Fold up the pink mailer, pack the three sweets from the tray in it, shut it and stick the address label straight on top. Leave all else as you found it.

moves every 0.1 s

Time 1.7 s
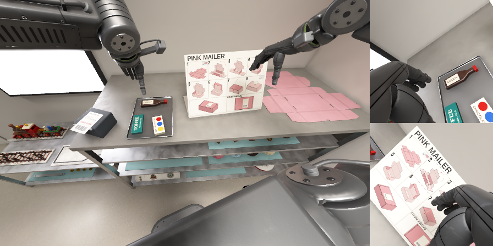C551 R563555346500600500464500593081t513490603i518589604m503590605r489590602l476588586e615524264 L462560341500600500536500407081t513510603i518411604m503410605r489410602l476412586e416504265 E479550

R499499498 L499499498
R499497498 L499497499
R499491498e500492501 L499491499e501492501
R500482499e500483501 L500482499e501483501
R500473499e500476501 L500473498e501476501
R500468498e500473502 L500469498e500473500
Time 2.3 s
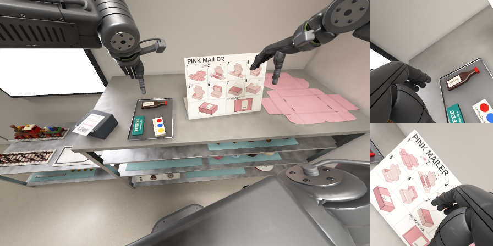C551 R563554346500600500464500593081t513490603i518589604m503590605r489590602l476588586e615523264 L462560341500600500536500407081t513510603i518411604m503410605r489410602l476412586e416504265 E479550

R499467498e500472502 L499467498e500472500
R499468498e500472502 L499468498e500472500
R499471499e500472501 L499471498e501472500
R499472499e500473501 L499472499e501473501
R499473499e500473501 L500474499e501474501
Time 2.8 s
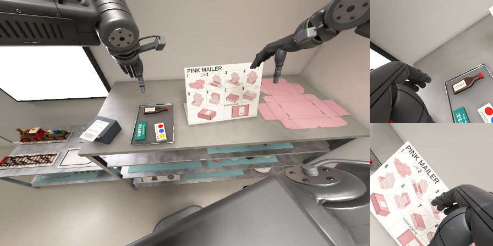C551 R563553346500600500464500593081t513490603i518589604m503590605r489590602l476588586e615523264 L462558341500600500536500407081t513510603i518411604m503410605r489410602l476412586e416504265 E479550

R499475498e500474500 L500476498e500475502
R500482498e501477500 L500482498e500478502
L499490498
hold
hold
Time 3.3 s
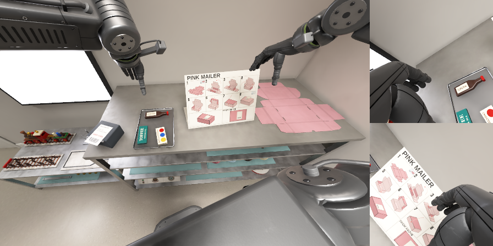C551 R563555346500600500464500593081t513490603i518589604m503590605r489590602l476588586e615524264 L462560341500600500536500407081t513510603i518411604m503410605r489410602l476412586e416504265 E479550

hold
R498499499
R496501502501499500500
R491507507503497499500e501509513
R484515515505494499500e502519524
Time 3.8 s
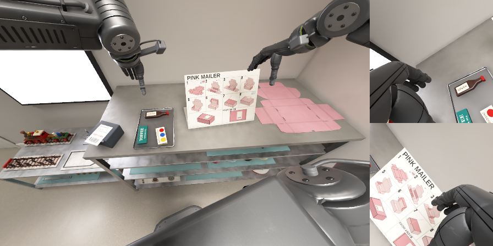C551 R562557348500600501462499593081t513490603i518589604m503590605r489590602l476588586e615524266 L462560341500600500536500407081t513510603i518411604m503410605r489410602l476412586e416504265 E479550

R475523523508490499500e502529534
R467531530511488501500e501540541
R459537533513487503500e499553545
R453541534516487506500
R451544531518489509500e490579540
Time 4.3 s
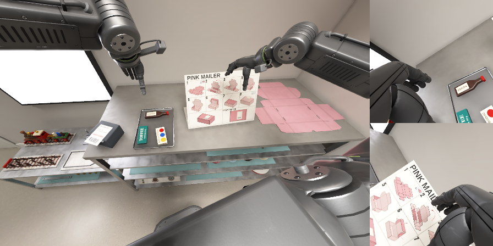C551 R547571361496598518447483583081t513490603i518589604m503590605r489590602l476588586e615542282 L462560341500600500536500407081t513510603i518411604m503410605r489410602l476412586e416504265 E479550

R453544528520492512500e487588529
R459544523521496515500e482595515
R468542518521501516500e477599501
R482541513520507516500e473599485
R495540508518511515500e470593471
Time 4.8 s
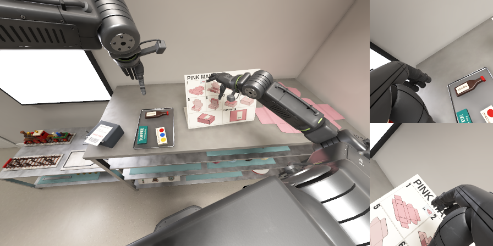C551 R532589371476587544453450573081t513490603i518589604m503590605r489590602l476588586e608580288 L462560340500600500536500407081t513510603i518411604m503410605r489410602l476412586e416504265 E479550

R507539502515515512500e469583461
R516537498512516509500e469570456
R522535494510517506500e471556456
R523530493507515504500e474543459
R520524492505513502500e479530467
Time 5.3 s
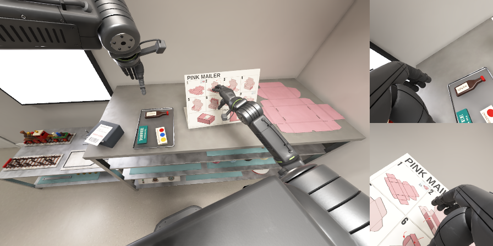C551 R539603372478576562475435571081t513490603i518589604m503590605r489590602l476588586e596608271 L462560341500600500536500407081t513510603i518411604m503410605r489410602l476412586e416504265 E479550

R514515494e485518478
R507508496502505500500e492510489
Re496504496
hold
hold
hold
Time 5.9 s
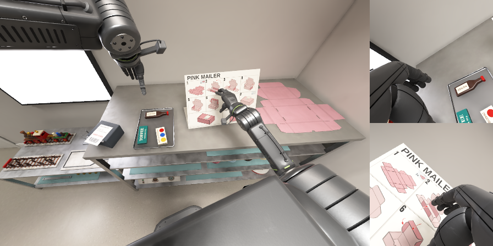C551 R542606371481574564480433571081t513490603i518589604m503590605r489590602l476588586e593613265 L462560341500600500536500407081t513510603i518411604m503410605r489410602l476412586e416504265 E479550

hold
hold
R499498498
R499498497
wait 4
Re489509499
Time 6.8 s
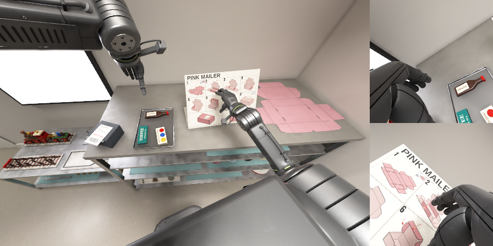C551 R542606370481574565480433571081t513490603i518589604m503590605r489590602l476588586e593613265 L462560341500600500536500407081t513510603i518411604m503410605r489410602l476412586e416504265 E479550

Re475519497
Re462526496
Re455528496
Re452526497
Re462518499
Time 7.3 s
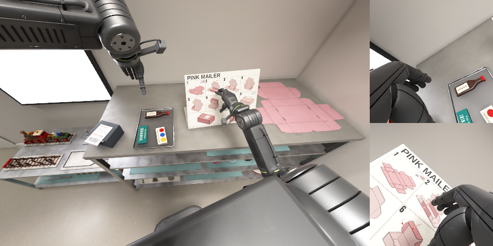C551 R542605370481574564480433571081t513490603i518589604m503590605r489590602l476588586e579622263 L462560341500600500536500407081t513510603i518411604m503410605r489410602l476412586e416504265 E479550

hold
hold
hold
hold
hold
hold
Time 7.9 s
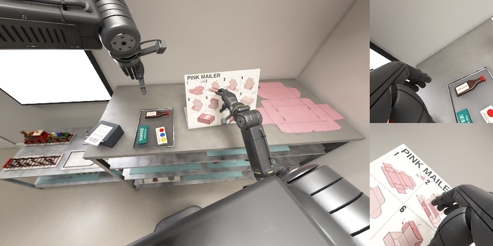C551 R542606370481574564480433571081t513490603i518589604m503590605r489590602l476588586e573624263 L462560341500600500536500407081t513510603i518411604m503410605r489410602l476412586e416504265 E479550

B500498500
B500494498
B499488496
B499481494
B499474493
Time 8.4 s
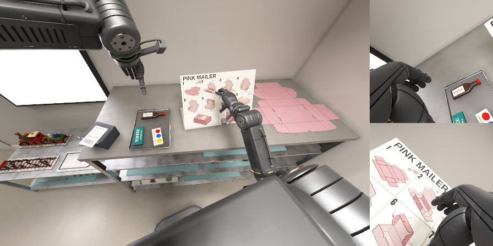C551 R543605371482574565480433571081t513490603i518589604m503590605r489590602l476588586e573624263 L462560341500600500536500407081t513510603i518411604m503410605r489410602l476412586e416504265 E479550

B498469491
B497464489
B497459488
B497454487
B497450485
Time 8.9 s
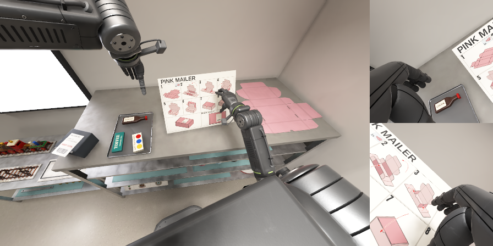C551 R542605370482574565480433571081t513490603i518589604m503590605r489590602l476588586e571624263 L462560341500600500536500407081t513510603i518411604m503410605r489410602l476412586e414504264 E479550

B497446484
B496442483
B496440483
B496438482
B496436481
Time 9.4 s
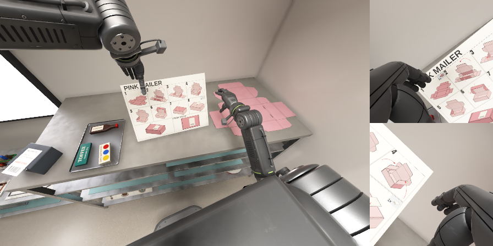C551 R542606370481574565480433571081t513490603i518589604m503590605r489590602l476588586e574624263 L462560341500600500536500407081t513510603i518411604m503410605r489410602l476412586e417504265 E479550

B495435481
B495435481
B496435481
B496436481
B496438481
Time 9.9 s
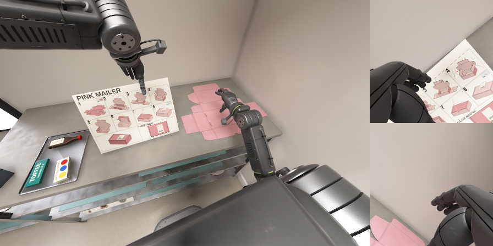C551 R542606370481574564480433571081t513490603i518589604m503590605r489590602l476588586e570624262 L462560341500600500536500407081t513510603i518411604m503410605r489410602l476412586e413504263 E479550

B496440482
B496443483
B496446484
B497449485
B497453487
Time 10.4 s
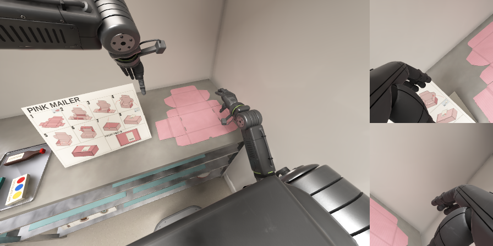C551 R542606370481574565480433571081t513490603i518589604m503590605r489590602l476588586e570624262 L462560341500600500536500407081t513510603i518411604m503410605r489410602l476412586e413504264 E479550

B497458488
B498464489
B499469491
B499475493
B499481494
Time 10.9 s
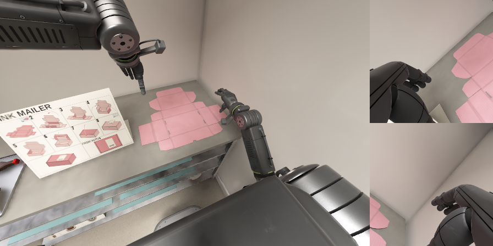C551 R542606370481574564480433571081t513490603i518589604m503590605r489590602l476588586e573624263 L461560341500600500536500407081t513510603i518411604m503410605r489410602l476412586e415504265 E479550

B499487496
B499493498
hold
hold
hold
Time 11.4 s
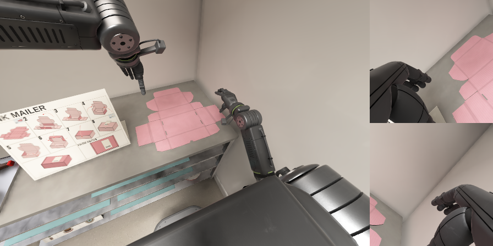C551 R542605370481574565480433571081t513490603i518589604m503590605r489590602l476588586e574624263 L462560341500600500536500407081t513510603i518411604m503410605r489410602l476412586e416504265 E479550

hold
hold
hold
hold
hold
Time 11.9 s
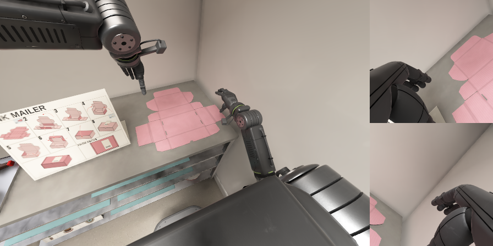C551 R542606370481574564480433571081t513490603i518589604m503590605r489590602l476588586e573624263 L462560341500600500536500407081t513510603i518411604m503410605r489410602l476412586e416504265 E479550

E502500
E518501
E545503
E570505
E578506
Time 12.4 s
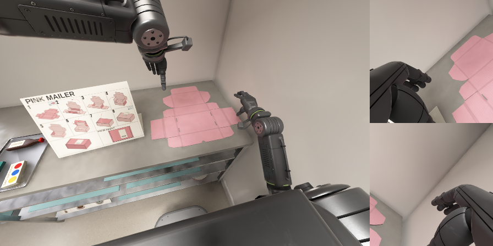C552 R569605359494574567494433574081t513490603i518589604m503590605r489590602l476588586e579624248 L484560346500600500517500401081t513510603i518411604m503410605r489410602l476412586e425504281 E490551

E563505
hold
hold
hold
hold
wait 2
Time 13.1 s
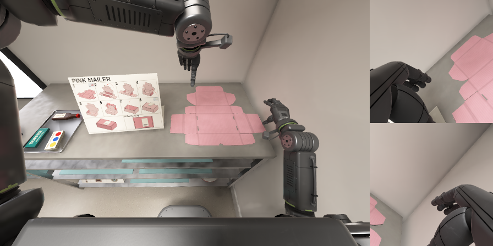C553 R590605345506574567507433574081t513490603i518589604m503590605r489590602l476588586e580624234 L504560347500600500500500400081t513510603i518411604m503410605r489410602l476412586e435504293 E500552

hold
R505510515500498501500t500505501i500495501m500494500r500494500l500496502 L498519507505504499500t500495501i500505501m500506500r500506500l500504502
R511522531500495503500t500511501i500489501m500489500r500489500l500492504 L498538515509508498500t500489501i500511501m500511500r500511500l500508504
R515530545500494503500t500508501i500488501m500488500r500488500l500492504 L497554521513510497500t500492501i500512501m500512500r500512500l500508504
R516532550500495503500t500505500i500495500m500495500r500495500l500494503 L497558524514511497500t500495500i500505500m500505500r500505500l500506503e495526518
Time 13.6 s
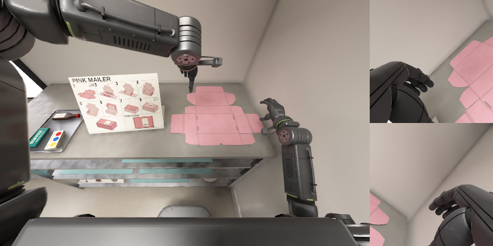C553 R593612356500574567505433574067t513499605i518578606m503579605r490579602l476580590e585622239 L504572353502599510492510401067t513501605i518422606m503422605r490421602l476420590e433508296 E500552

R514531551501498501500t500505500i500497500m500496500r500496500 L496558525513512496500t500495500i500503500m500504500r500504500e495531519
R512530551502500500500t500510501i500496500 L494555527513512496500t500490501i500504500e493536520
R510529551502501499500t500502500i500499500r500498500 L491553531512511495500t500498500i500501500e490543520
R508528550502502498500t500509500i500496500m500497500 L489551535511510495500t500491500i500504500m500503500e489549520
R505529549501503497500t500498499i500501500m500499500 L488550538510509495500t500502499i500499500m500501500e488553518
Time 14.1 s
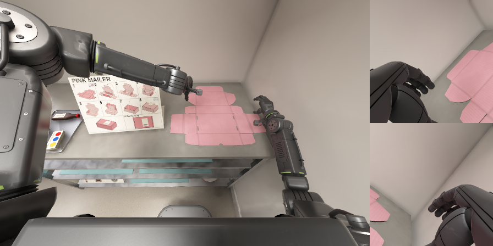C553 R598625378500573568505432573055t513507605i518574606m503575605r490576602l476578591e589616255 L502594366511596526478527406055t513493605i518426606m503425605r490424602l476422591e430523304 E500552

R503529547500503497500 L488549539510509495500e488555515
R500529546498503497500m500501500 L489549536511507496500m500499500e492558513
R500527542498503498500 L489549534513503496500e495561510
R501519529498503498500 L491548530514500497500e500563508
L492548528515498497500e506567505
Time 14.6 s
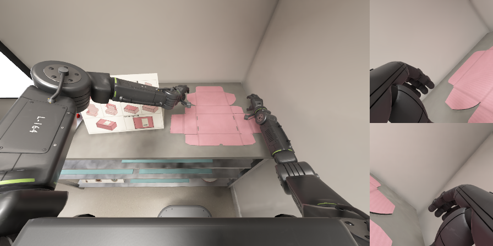C553 R599637394505574567506433574060t513503604i518576606m503576605r490576602l476578591e587607274 L499615381518590540473543414060t513497604i518424606m503424605r490424602l476422591e428546308 E500552

L494549526516496498500e512566501
L494549526516495498500e519565498
L495549526516495498500
L495547525515495498500
L496534517511496499500
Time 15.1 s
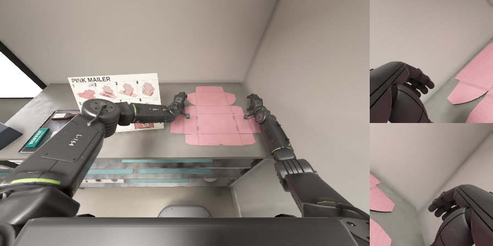C553 R599637395506575566506433574060t513503604i518576606m503576605r490576602l476578591e587606276 L497634393517579559479561424060t513497604i518424606m503424605r490424602l476422591e435572308 E500552

hold
hold
hold
hold
hold
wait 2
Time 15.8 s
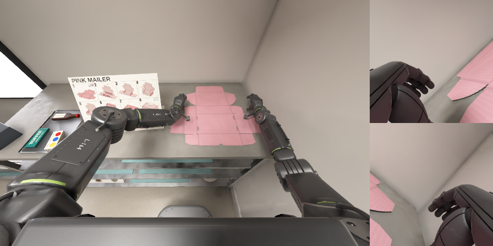C553 R599637395506575566506433574060t513503604i518576606m503576605r490576602l476578591e586606276 L497637395516577562481564426060t513497604i518424606m503424605r490424602l476422591e438578306 E500552

L498498498
hold
L498498498
hold
hold
R498504497 L499505497
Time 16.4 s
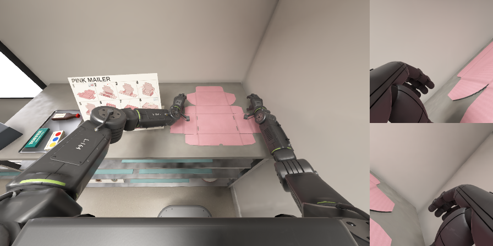C553 R599637395506575566506433574060t513503604i518576606m503576605r490576602l476578591e587606276 L496637395516577562481564426060t513497604i518424606m503424605r490424602l476422591e438578306 E500552

R498510497 L498510496
R498511497 L498512496
R498509497 L498511497
R498507498 L499508498501500500500
R498507498 L499507498
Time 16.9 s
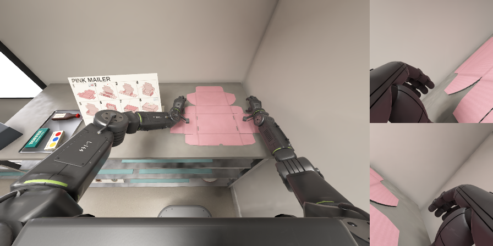C553 R599641395506574566506433574059t513504604i518576606m503576605r490576602l476578591e588605277 L496641394516577562481564426060t513497604i518424606m503424605r490424602l476422591e439581305 E500552

L500506499
Rt500496501 Lt500503501
Rt500494501 Lt500505501
Rt500492501 Lt500506500
Rt501491500 Lt500507500
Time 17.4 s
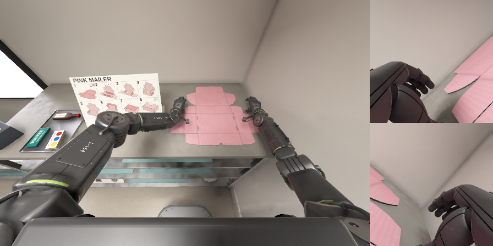C552 R599642396506575566506433574055t512509605i518576606m503576605r490576602l476578591e589604279 L496642395516577562481564426056t513493605i518424606m503424605r490424602l476422591e440582307 E500552

Rt501490499 Lt500508499
R498503501t501489499 L500502502t500509499
R498499501t501488499 L500499502t500510499
R496497499t501487499 L501497500
R494498496t501487498 L503497496t500509500e500495502
R492499492501500500500t502488498 L505498493t500508499
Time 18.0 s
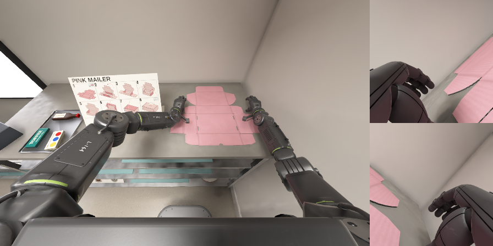C553 R599641395506575566506434575058t512505605i518576606m503576605r490576602l476578591e587606277 L496641394516577562481564426060t512496604i518424606m503424605r490424602l476422591e439581306 E500552

R490500490t502488498 L507499490
R492500490t503489498 L506500491
Lt502506499
R497501496 Lt502505500
Lt502504500
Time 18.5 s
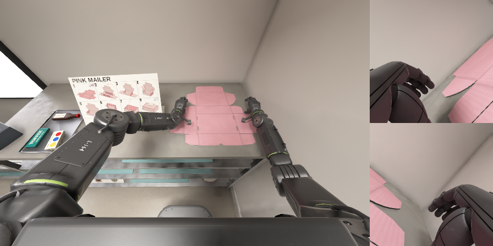C553 R597640392506574567506433574062t513501604i518576606m503576605r490576602l476578591e584610273 L498641392516576562481564426062t511499604i518424606m503424605r490424602l476422591e439581306 E500552

Rt502493499 Lt503504500
L500501498
Rt502494499
Rt502495499 Lt504504500
Rt502496499 B499500500
Rt502497499 B490499500
Lt504504499 B476499500
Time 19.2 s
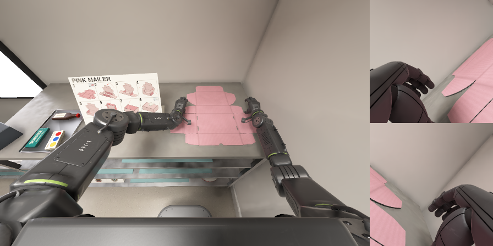C553 R597641392506575566506433574059t513504603i518576606m503576605r490576602l476578591e584610272 L498641391516577562481564426059t511495605i518424606m503424605r490424602l476422591e439580305 E500552

Rt501494499 B466498500
B465498500
Lt504508499 B475498500
Rt501496500
Rt499501501 Lt500499500
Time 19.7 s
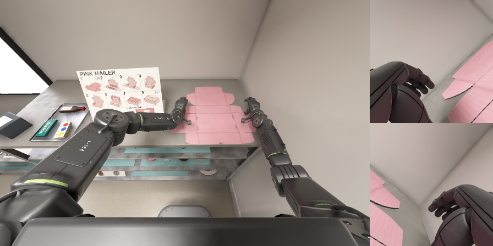C552 R596640394505574567506432573064t514499603i518576606m503576605r490576602l476578591e584610277 L498640393516576563481565427065t516502604i518424606m503424605r490424602l476422591e439581309 E500552

Rt499504501 Lt497496501
Rt499503501
Rt500501501 Lt496499501
Lt496501500
hold
